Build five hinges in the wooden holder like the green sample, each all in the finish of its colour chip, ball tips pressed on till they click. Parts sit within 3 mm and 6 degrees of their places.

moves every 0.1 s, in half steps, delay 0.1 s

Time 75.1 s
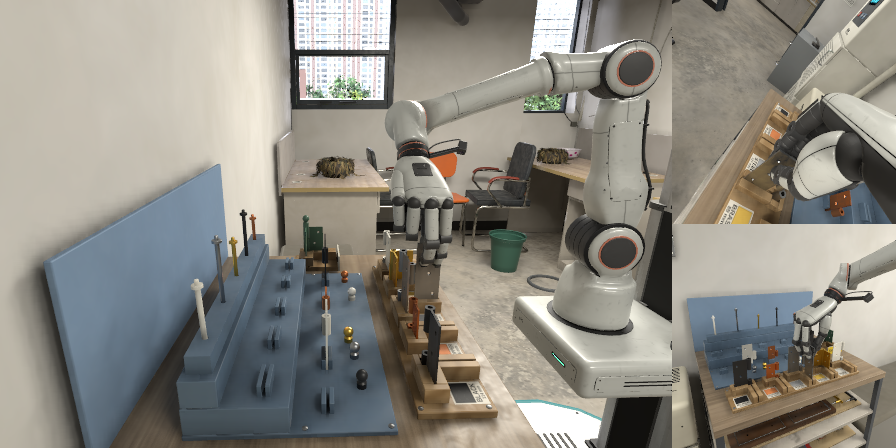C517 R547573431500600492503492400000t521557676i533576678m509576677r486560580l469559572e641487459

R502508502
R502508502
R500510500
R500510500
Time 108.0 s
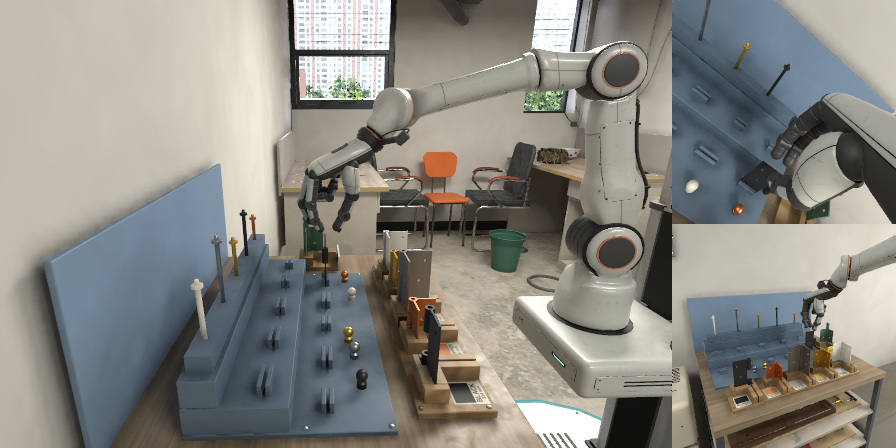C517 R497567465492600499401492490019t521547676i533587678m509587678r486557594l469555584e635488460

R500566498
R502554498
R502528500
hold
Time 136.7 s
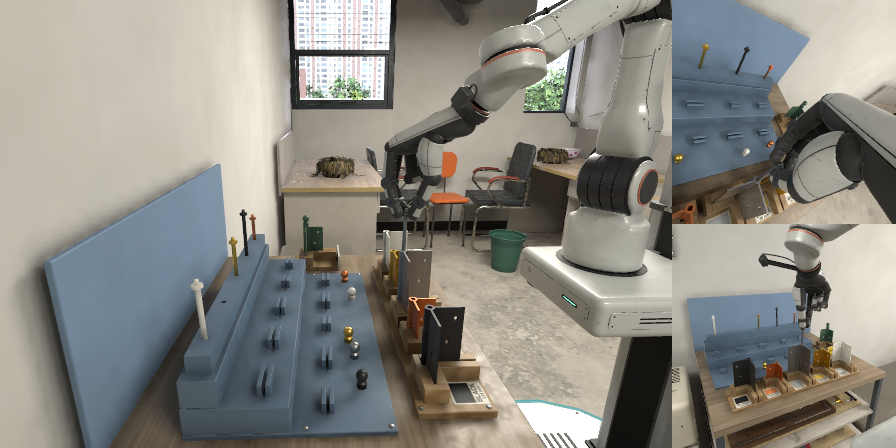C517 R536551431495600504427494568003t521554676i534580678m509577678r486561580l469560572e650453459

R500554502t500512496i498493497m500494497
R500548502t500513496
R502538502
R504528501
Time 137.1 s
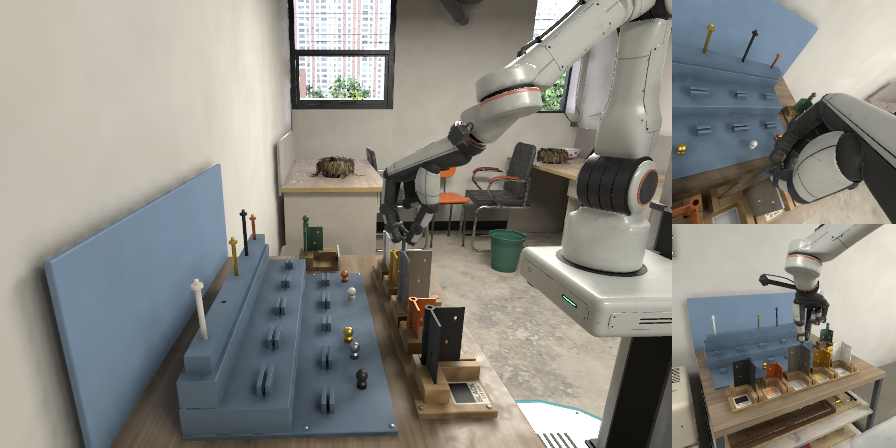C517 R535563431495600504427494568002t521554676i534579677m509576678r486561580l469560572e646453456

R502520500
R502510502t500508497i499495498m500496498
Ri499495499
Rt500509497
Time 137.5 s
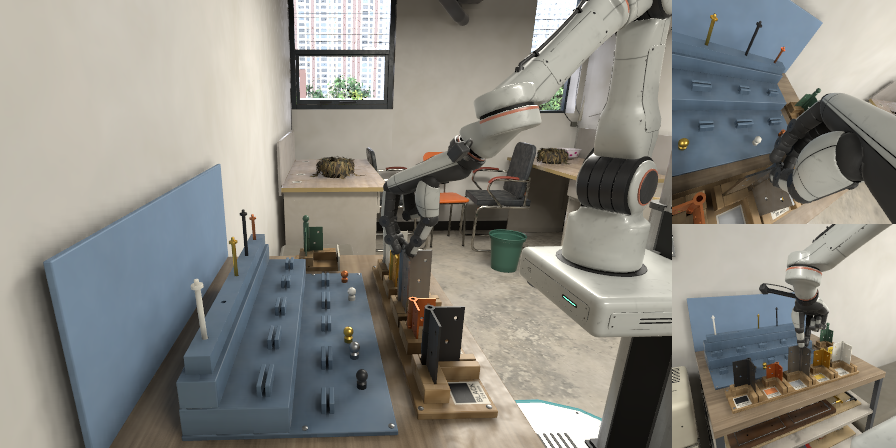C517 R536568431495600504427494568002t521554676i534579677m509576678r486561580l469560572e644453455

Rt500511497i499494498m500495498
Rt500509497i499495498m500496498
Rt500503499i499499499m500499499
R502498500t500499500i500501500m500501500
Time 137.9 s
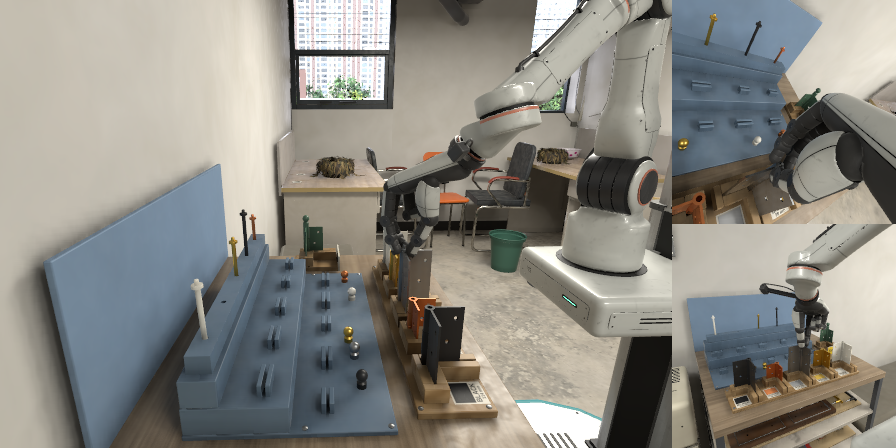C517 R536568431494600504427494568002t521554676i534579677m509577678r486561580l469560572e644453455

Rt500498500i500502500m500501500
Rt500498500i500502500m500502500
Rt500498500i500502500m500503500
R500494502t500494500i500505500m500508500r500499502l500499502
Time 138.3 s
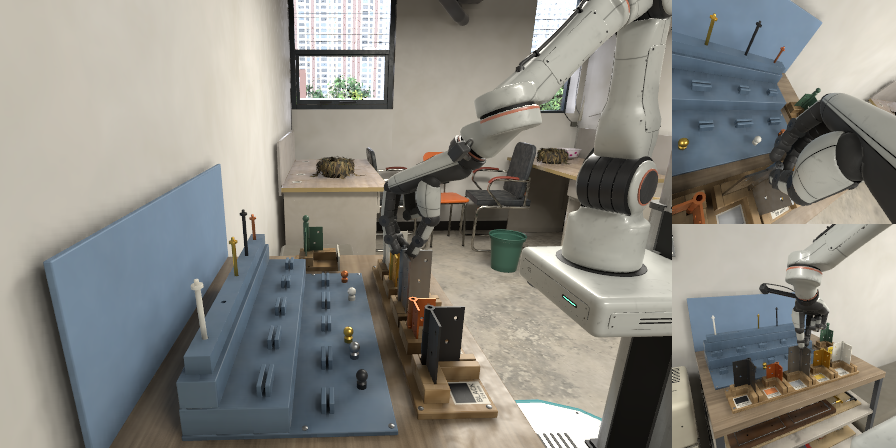C517 R536568431495600504427494568007t521552676i534582678m509578678r486561580l469560572e644453455

R500472502500498500500t500492500i500510500m500514500r500500505l500500504
R495448503500494500500i499508500m500510500r500498505l501498505
R468442507500482500500i499503500m500505500r500497509l502497508
R438452511500468500500l501498505
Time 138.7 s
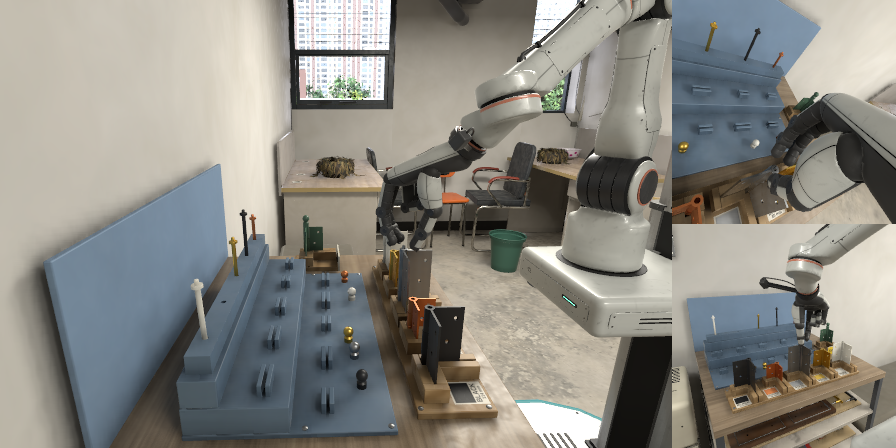C517 R535562431494600503426493567025t521545676i534591678m509591678r486560584l468559576e647453457

R417466515500464500500m500499500r500501505l500500504
R407476515500462500500r500500503l500500502
R402480516500462502500r500500503l500500502
R402480516501462504500t500499500
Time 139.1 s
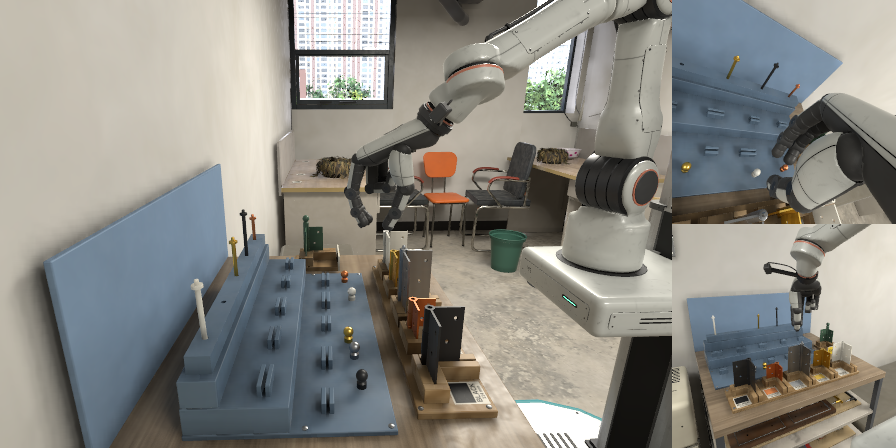C517 R519554433496600502411495545025t521543676i533590678m509590678r486559591l469557582e643453456

R402480518501462504500r500499502l501499501
R402482518499464504500l501499501
R406482516499466504500
R411482515499466504500
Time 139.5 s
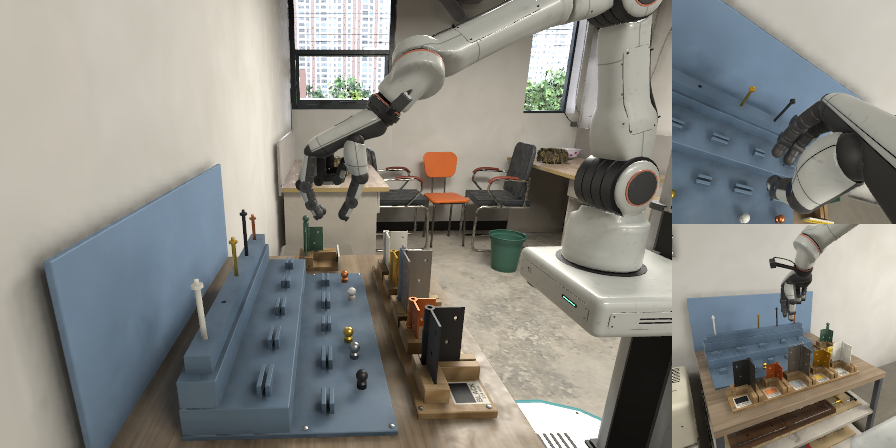C517 R497551435496600501402495518026t521543676i533590678m509590678r486557594l470556584e630455454

R411482515499466504500l500500501
R413482516497466503500
R409482515497466503500
R406482516497464503500
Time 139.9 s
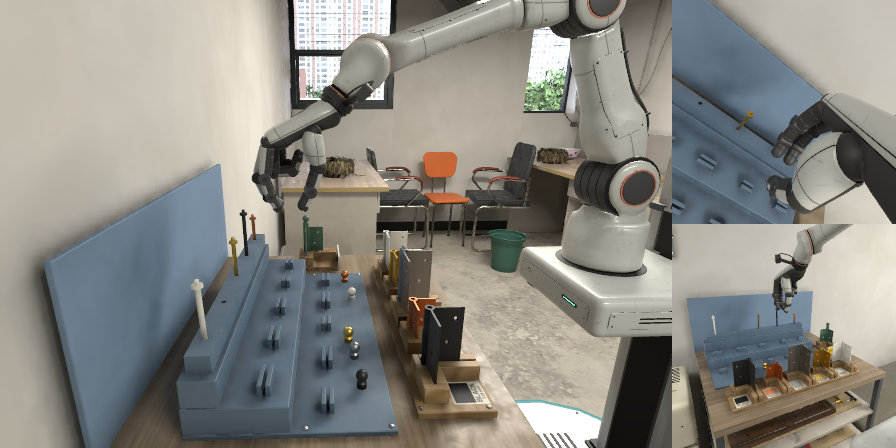C517 R478547438496600500400496492026t521543676i533590678m509590678r486557594l470556585e614460455

R413494514497464503500
R430512511497468503500
R458530507497478503500
R483542504
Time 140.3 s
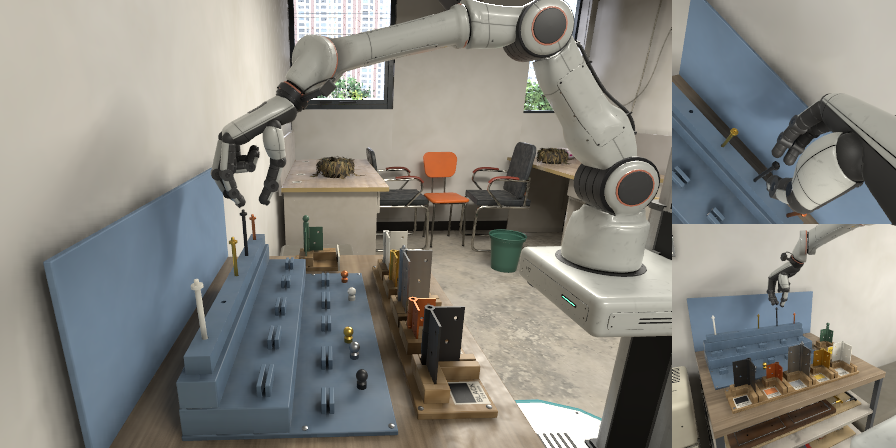C517 R459546441496600498406495466026t521543676i533590678m509590678r486557594l469556585e595471458

R498534502
R502516500500502502500
hold
hold
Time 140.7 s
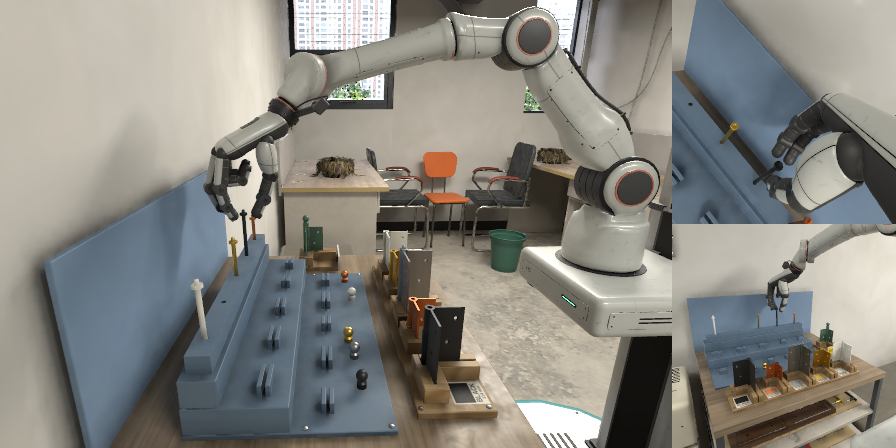C517 R457553441495600498407494463026t521543676i533590678m509590678r486557594l469556585e592474459

Rt500499500i500501500
R502498498t500504500i500497500m500495500
R502496498
R502496498m500495500
R502496498t500503500i500496500m500495500
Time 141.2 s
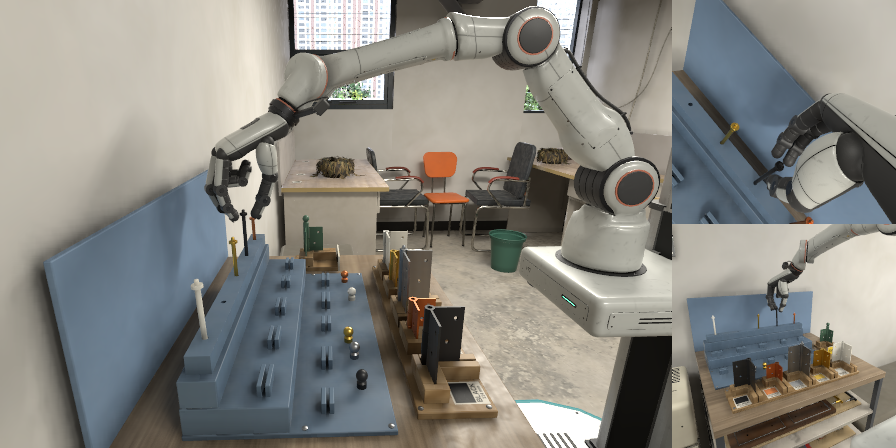C517 R457553441495600498407494463021t521545676i533588678m509586678r486557594l469556585e592473459

Rt500503500m500495500
Ri500496500m500495500
Rt500503500i500496500m500495500
Rt500503500i500496500m500495500
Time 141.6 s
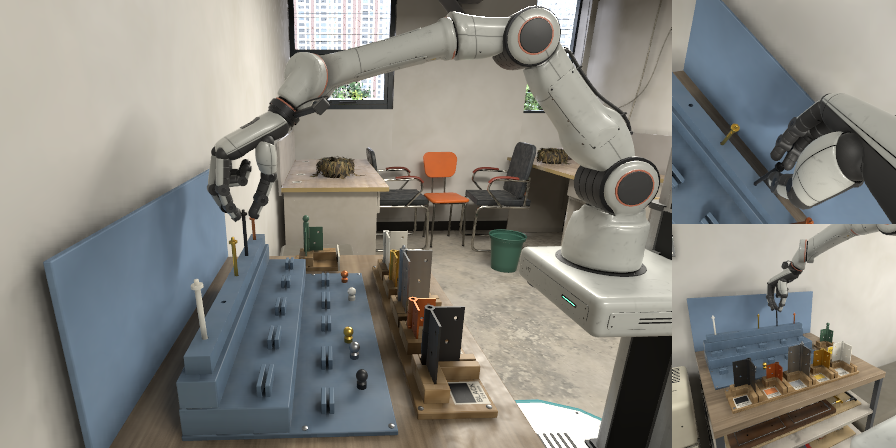C517 R457553440494600498407494463013t521549676i533584678m509581678r486557594l469556585e592473458

Rt500503500i500496500m500495500
Rt500499500i500496500m500500499
Rt499500500i500501500m500499499
Rt500506498i500499499m500497498r500501498l501500499
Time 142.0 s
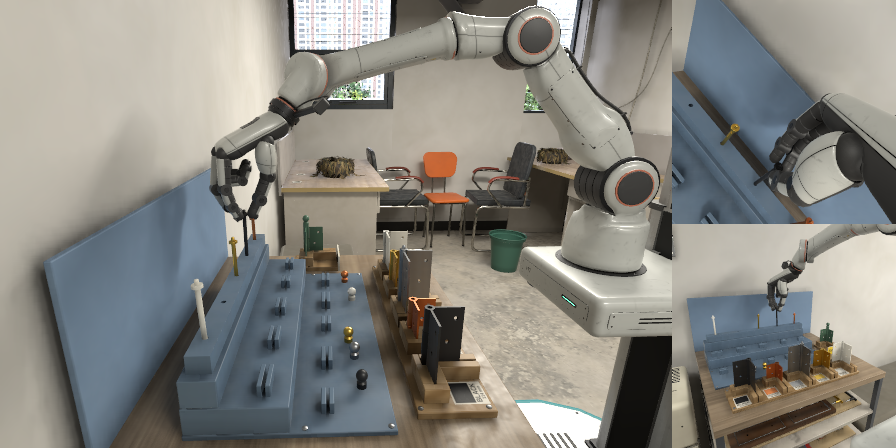C517 R457552440494600498407494463007t522550677i534580678m509576678r486557594l469556585e592473458

Rt501512496i499497498m500495498r500500496l501500496
R502494500t501508498i499497499m500496499r500500496
R504472501t501507498i499496499m500496499r500500496l501501496
R507446497500502500500t500507498i499495498r500500496l501501496
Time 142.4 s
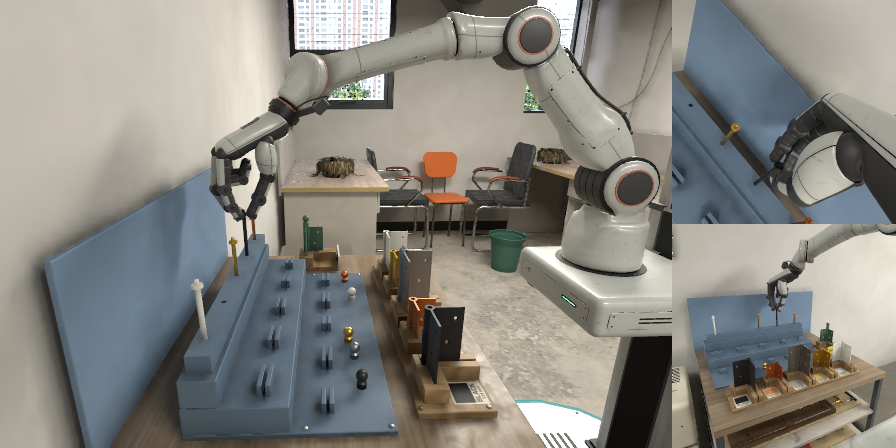C517 R457552440495600498407494463004t522552675i533580678m509575677r486557591l470556582e592473458

R526434483500512500500t500509498m499496498r500500496
R551442464500524500500i499495498r500501496l500501497
R573460446500532500500t501510497m499496498r500501496l500501497
R583480438502534500500t501511496i499494498m500495497r499501496l500501497
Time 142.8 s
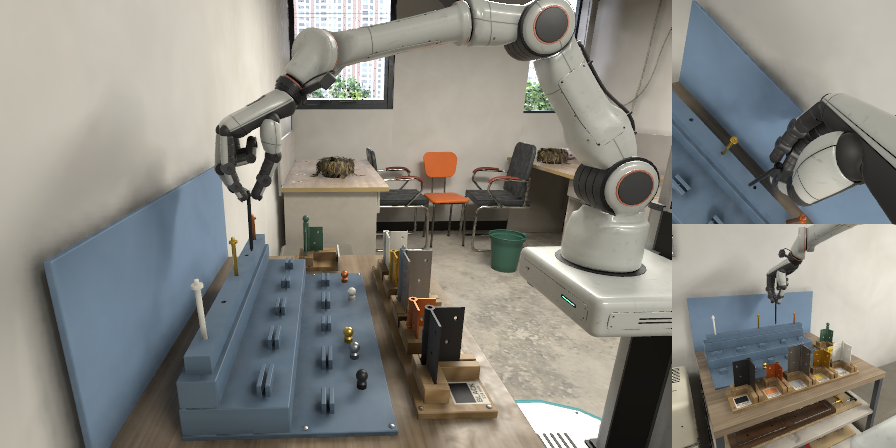C517 R460542438495600497405494469004t521552676i533580677m509575677r486557587l470557578e600468456

R588490433502532498500t502512496r499501496l500501497
R591490432500532498500i498492498m500495498l500501497
R590490434500534498500m500497499r500502498
R590492434502534498500
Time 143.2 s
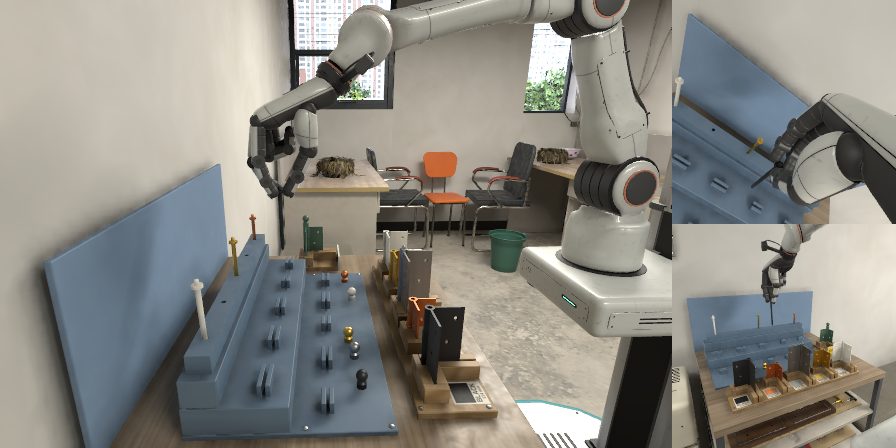C517 R480538423493600499400493497001t521554675i534581678m509572676r486558581l469559574e618459451

R588492433502532498500t501511497i498490497r500502499
R588492433500532498500
R588492435501534496500r499502499
R590492436501534496500
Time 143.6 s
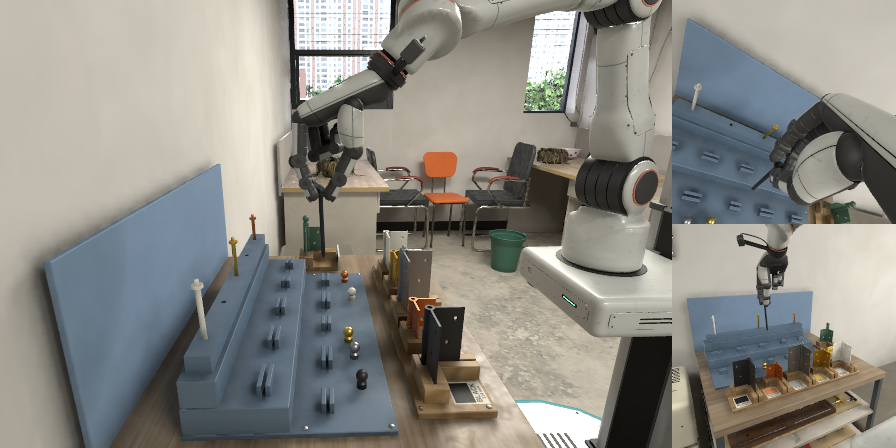C517 R497536411492600500402492519001t521554675i534580678m509572676r486560580l469559573e630455449

R590492436501532496500
R590492434501532496500
R588492435501532496500
R583494438501532496500
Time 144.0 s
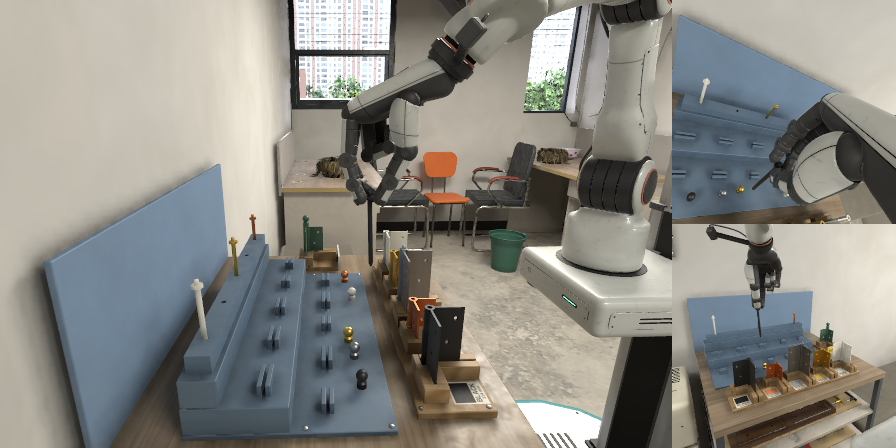C517 R518534395493600502412493546001t521554676i534580678m509572676r485561580l469559573e634455447

R573496448501528494500
R558500457501522494500
R541514472499518496500t502512496i498490496m500498500
R524528483499514496500
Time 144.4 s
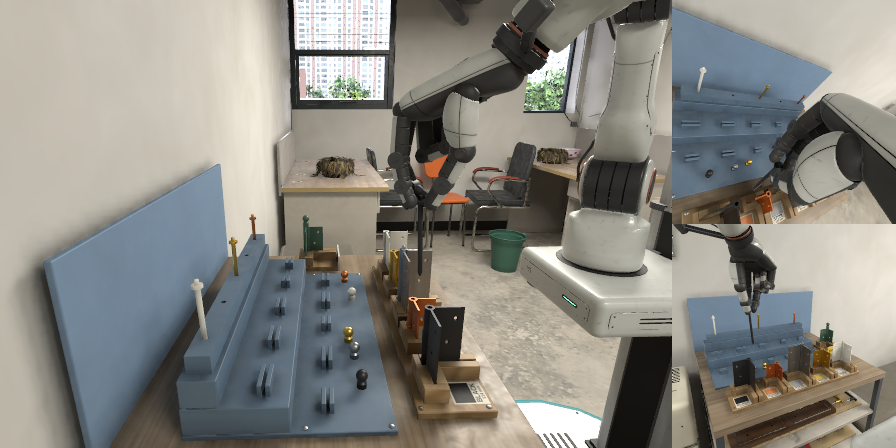C517 R533533383494600504423493564001t521554676i534580678m509572676r485561580l469559573e634456441

R511522494
R504508499
hold
Rt502507498i498492497m500499500l500500499
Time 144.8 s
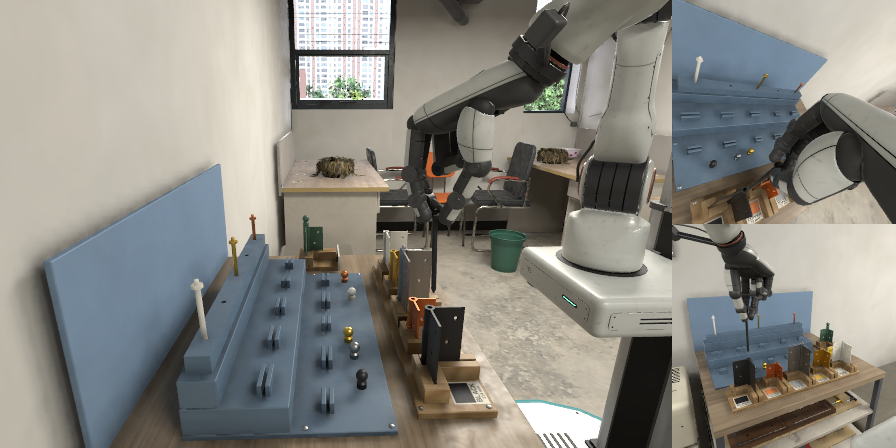C517 R537537381495600504427494568001t521554676i534580678m509572677r485561580l469559573e632457438

R502500502
R503508503500500502500
R505516503499500506500t502508498
R505518503501500506500
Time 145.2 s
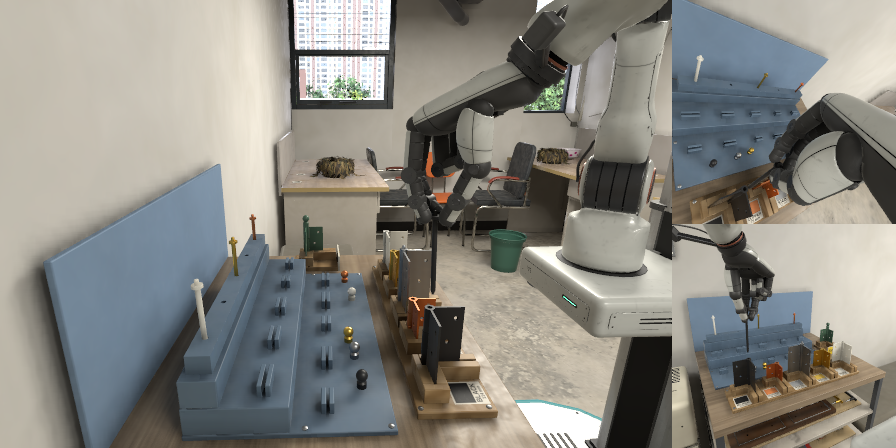C517 R537538381495600504427494568001t521553676i534580678m509572677r485561580l469559572e632457438

R505512503501500506500
R503506503
R502500502
hold
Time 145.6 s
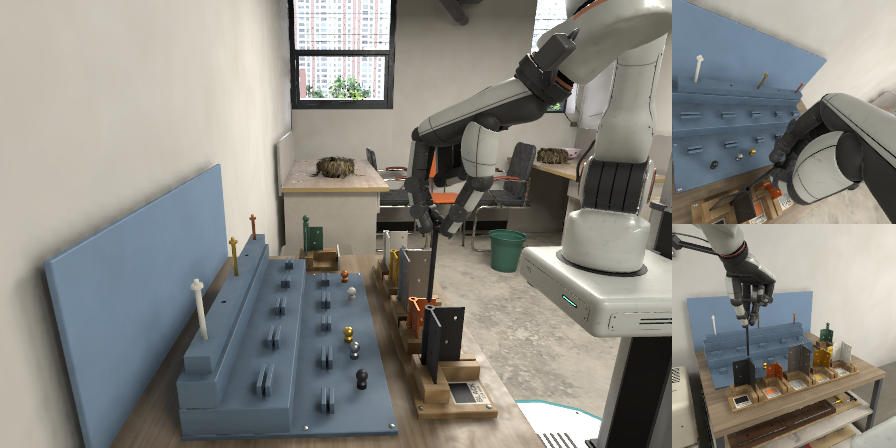C517 R537541381491600504427491568001t521553676i534579678m509572677r485561580l469559572e633456439

hold
R499502504498500498500
R499504504499500496500
R499504504499500496500
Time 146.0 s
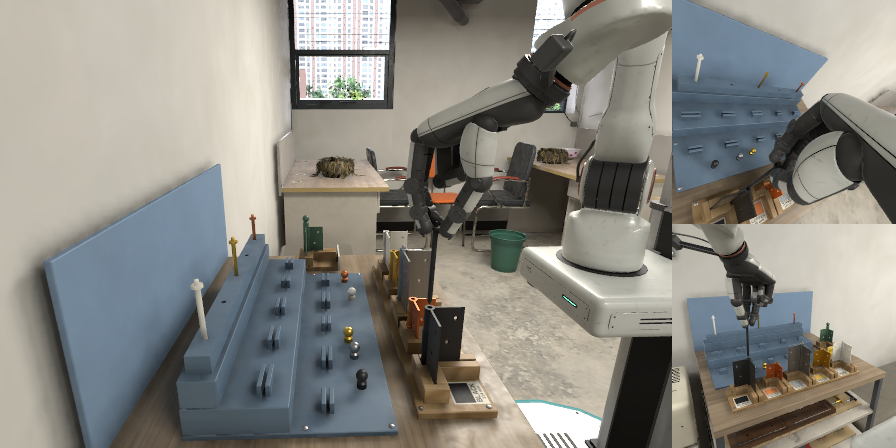C517 R537542381492600504427492568001t521553676i534579678m509572677r485561580l469559572e633456439

R500504502
R502506502500500500500
R502508502
R502506502
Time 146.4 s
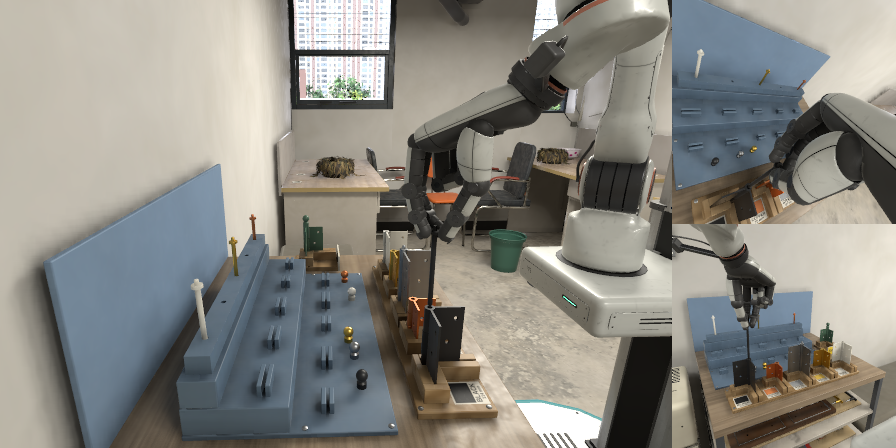C517 R537543381494600504427493568001t521553676i534579678m509572677r485561580l469559572e632457438

R502504502
hold
hold
hold
R502516502
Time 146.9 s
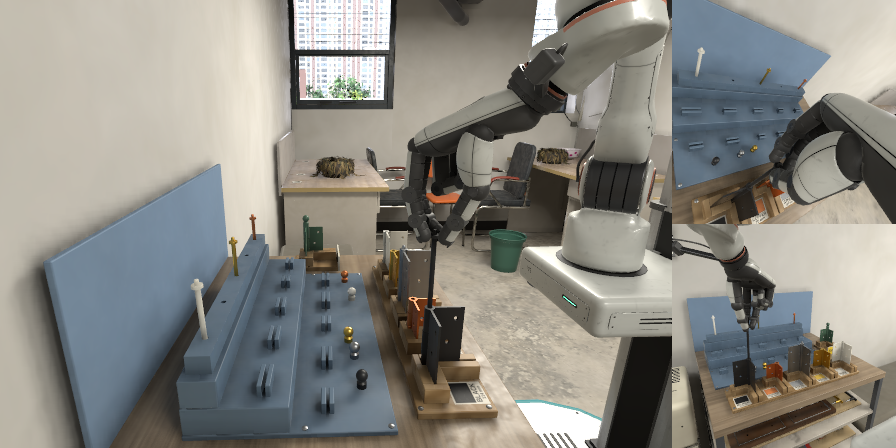C517 R537544381494600504427493568001t521553676i534579678m509572677r485561580l469559572e632457438

R502536502
R502548502t502509498i498491497
R502550502
R502550502t503511497i498490497
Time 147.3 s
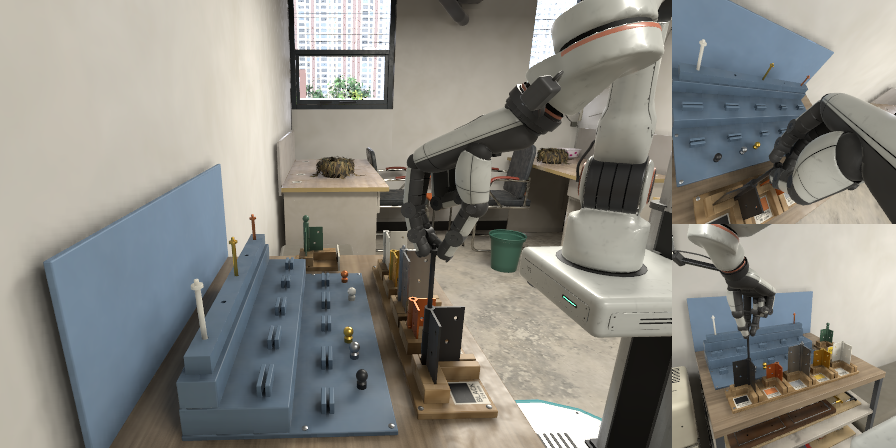C517 R537551381494600504427493568001t521553676i534579678m509572677r485561580l469559572e631457437

R500550502t503512496i497490496m500498499
R502550502t503513496i497489496
R502550502
R502540502
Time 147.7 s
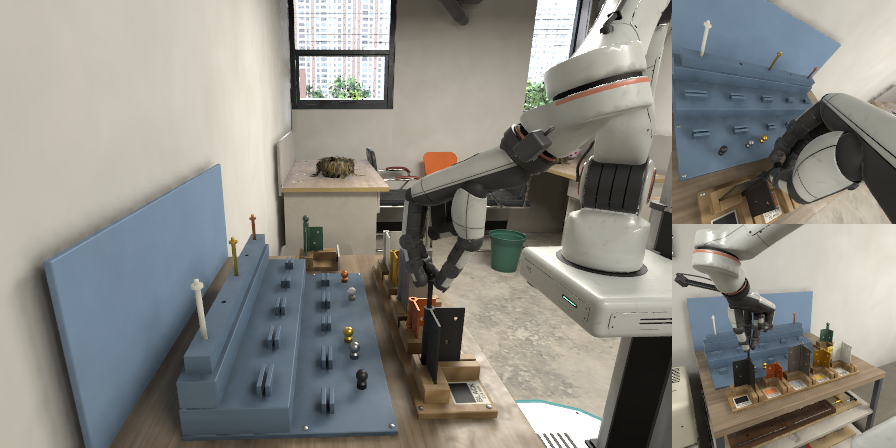C517 R537563381494600504427493568001t521554676i534580678m509572677r485561580l469559572e629459434

R502530500
R502522502
R502516502t502508498i498491497m500500499
hold
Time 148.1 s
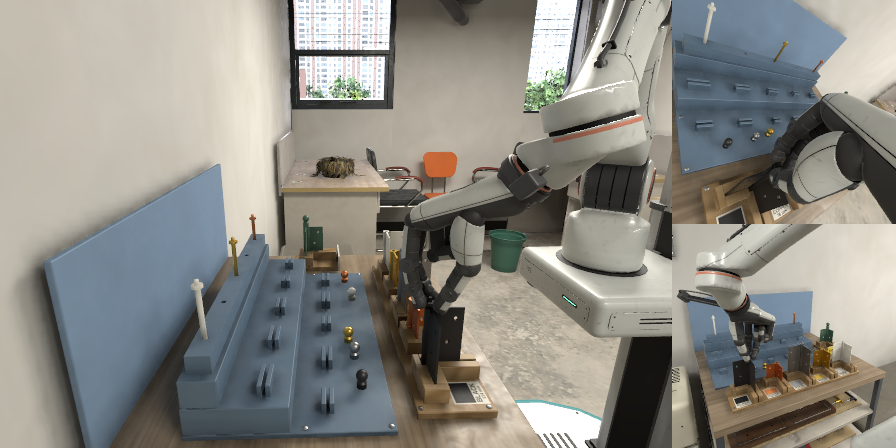C517 R537570381494600504427493568001t521554676i534580678m509572677r485561580l469559572e627460431

R502502502t502509497
Rt503510497i498490496m500499500
Rt503512496i497489496m500498500
Rt502509497i498491497
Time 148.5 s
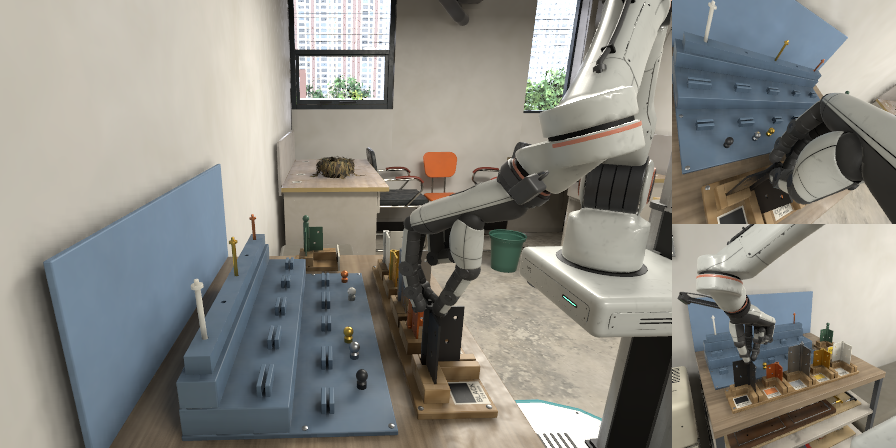C517 R537571381493600504427493568001t521554676i534580678m509572676r485561580l469559572e626460431

R502500502t501503499i499497499m500500499
R502498500t500499500i500501500m500501499
Rt500499500i500502500m500502500
Rt500498500i500502500m500503500
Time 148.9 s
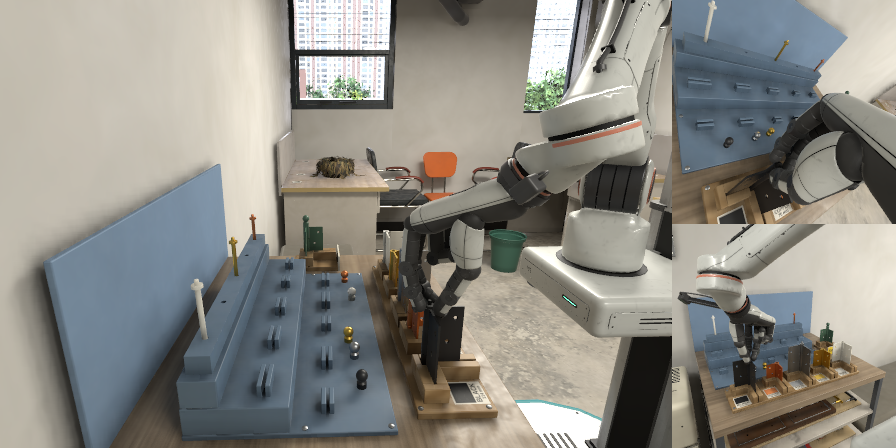C517 R537571381494600504427493568002t521553676i534580678m509572676r485561580l469559572e626460431

Rt500498500i500502500m500503500
R502494502t500494500i500505500m500509501r500499502l500499502
R500472502500498500500t500490500i500510499m500515500r500500505l501496504
R494446501500494500500t500493500i499509499m500518501r500499506l501499506
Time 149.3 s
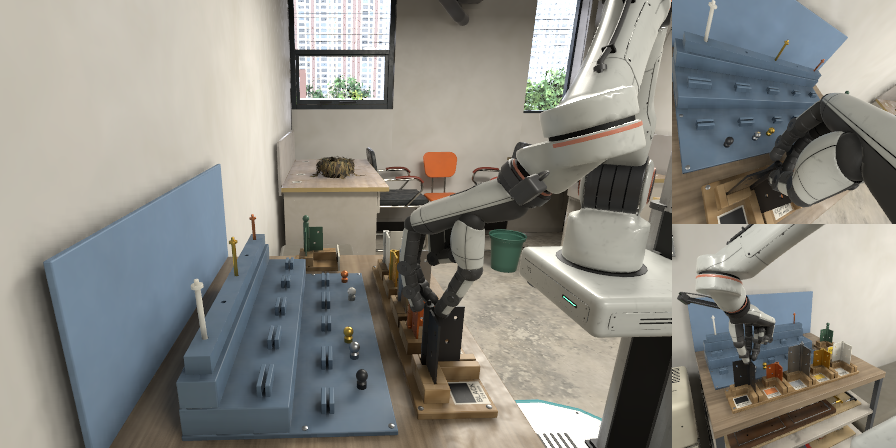C517 R537571381494600504427493568009t521550676i534584678m509576676r485561580l468559572e627460431

R468440497500480498500i500504500m500509501r501495507l502497506
R439452491500468498500i500499500r500496506l501499507
R415464486500464498500r500498506
R407474484500462498500i500499500r500501505l500501504
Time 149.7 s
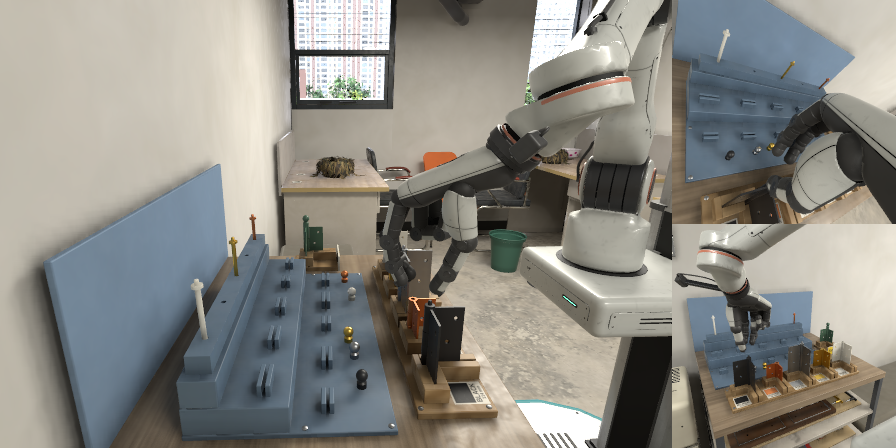C517 R530560380494600503418494558027t521543676i534591678m509591678r486557588l470555580e628459435

R401480483500462498500r500500503l501500502
R401480485500462500500r500500502l501500502
R403480485498462502500
R403480483498462502500
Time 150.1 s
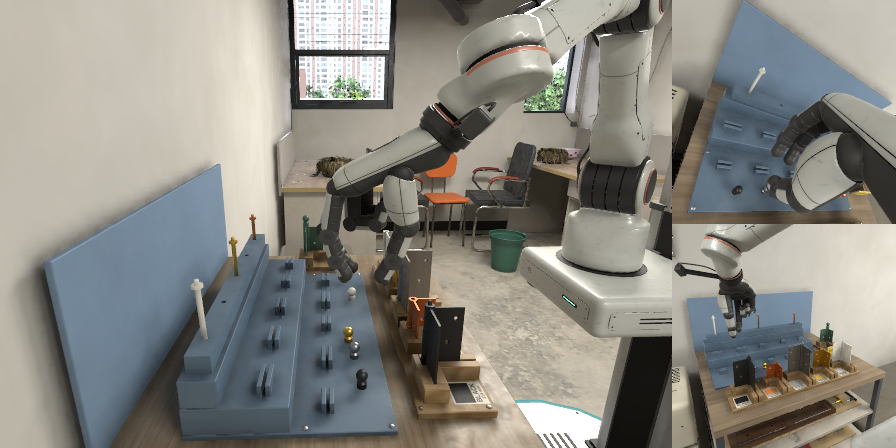C517 R509556376497600503405496532027t521543676i534590678m509591678r486557593l470555584e619462433

R401480483498462502500
R403480483498462502500
R403478485498462502500
R403480485498464502500
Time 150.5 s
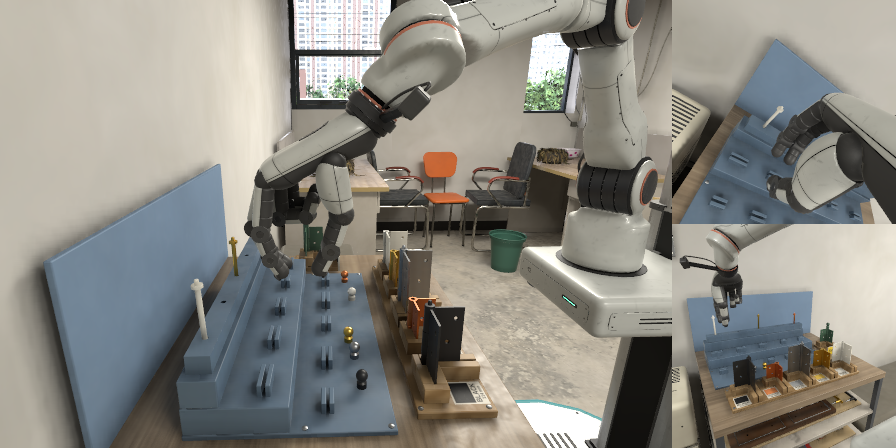C517 R488552371498600503400498504027t521543676i534590678m509591678r486557594l470555585e607468430

R407482486498464502500
R413484485496466501500
R425494488496470501500
R435512490498470502500
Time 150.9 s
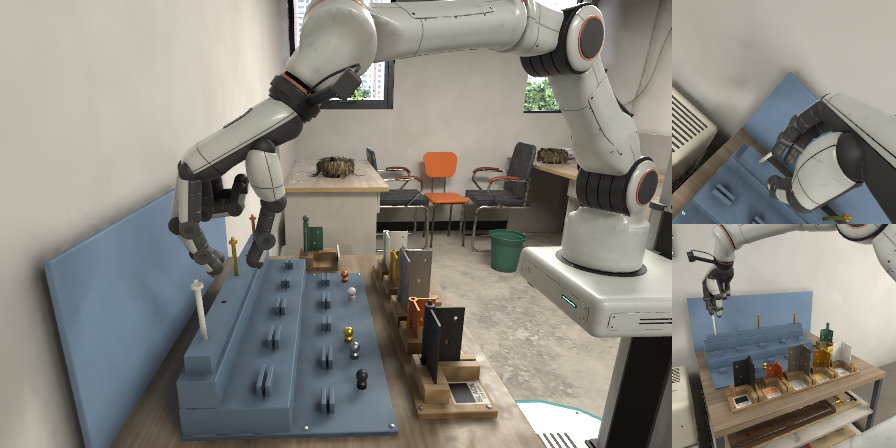C517 R468548367499600502403500477027t521543676i534590678m509591678r486557594l470555585e591481428

R459532493498480502500
R484542499
R500530500
R502512500497500503500
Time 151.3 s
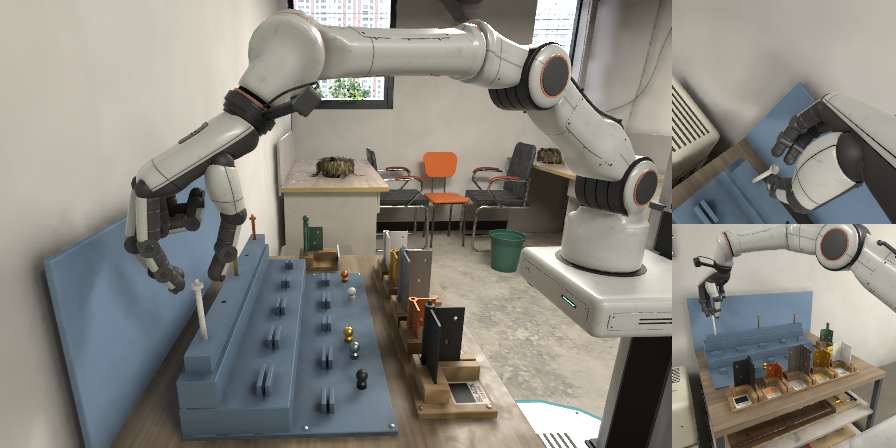C517 R459553366500600502407500463027t521543676i534590678m509591678r486557594l470555585e582492426

hold
hold
R503498503498500502500i500499500m500499500
R505498503495500503500t500504500i500495500m500495500
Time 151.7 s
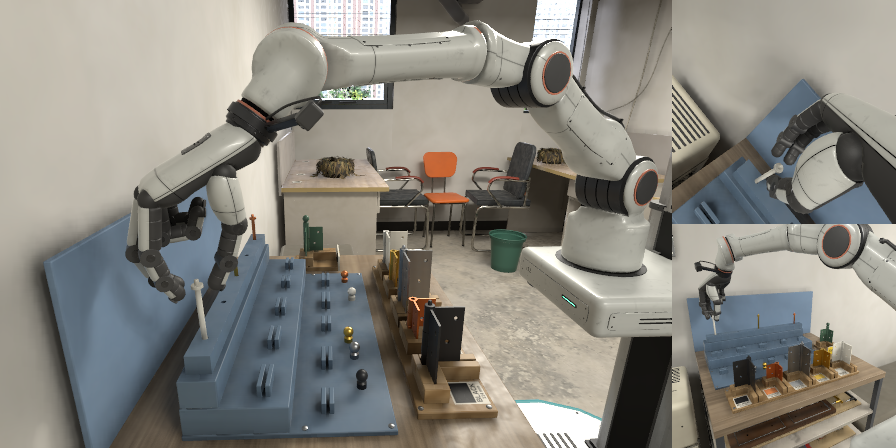C517 R458556365498600501407499463027t521543676i534590678m509591678r486557594l470555585e582491427

R507496504495500505500
R507496504494500507500i500495500m500495500
Rt500503500i500495500m500495500
Rt500503500i500495500m500495500
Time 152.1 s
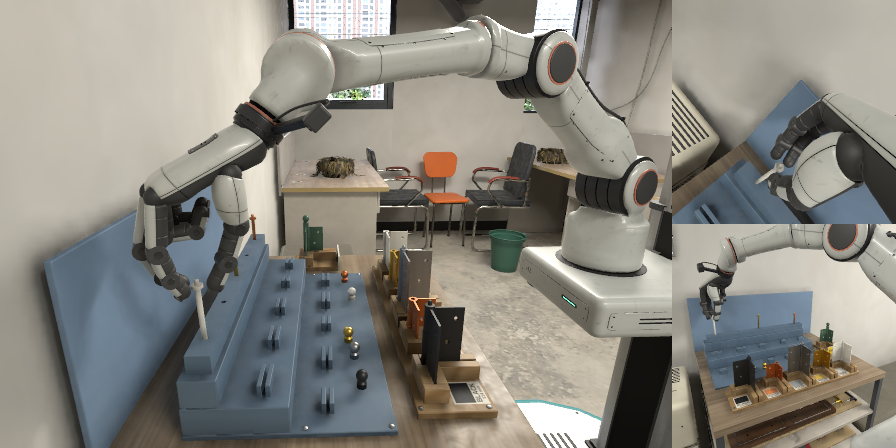C517 R459555365495600498407494463018t521546676i534586678m509586678r486557594l470555585e585487428

Ri500495500m500495500
Rt500503500i500495500m500495500
Rt500503500i500495500m500495500
Rt500503500i500495500m500495500
